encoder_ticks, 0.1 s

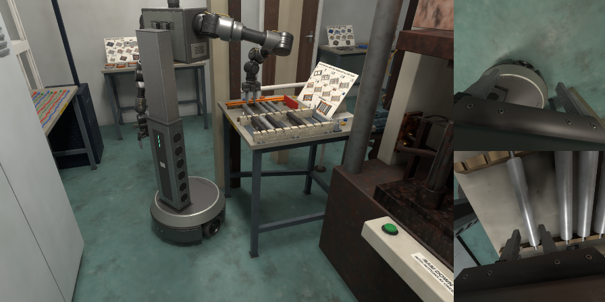R joints 70 54 -107 126 -69 -29 -76, 328 -328 951, 0 0 -100, 82 -58 0, 36. L joints 1 29 -122 45 15 -18 -146, -20 385 562, 0 0 -100, 98 17 0, 110. Torso joints 925. Base. Camera -1109 -1338 1549, 67 57 -48, 64 -77 -2
2841,2662,828,3485,1269,1719,1179,36,2063,2380,657,2559,2215,1842,388,110,925,0,0,2048

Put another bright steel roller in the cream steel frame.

2837,2615,833,3460,1262,1715,1205,36,2063,2380,656,2560,2216,1839,387,110,925,0,0,2048
